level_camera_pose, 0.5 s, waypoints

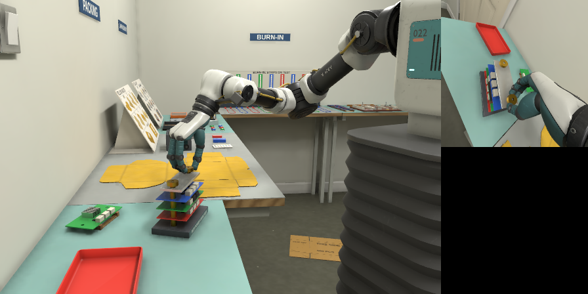R -79 261 923, 1 100 1, -79 1 -61, 19, tips 16 32 124, 24 65 125, 6 66 125, -10 42 57, -22 42 51. Base. Camera 1190, 0 22 97, 100 0 0
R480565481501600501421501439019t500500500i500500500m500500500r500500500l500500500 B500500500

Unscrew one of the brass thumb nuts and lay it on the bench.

R480565481501600500495500400004t499512496i499492498m500493498r499501499
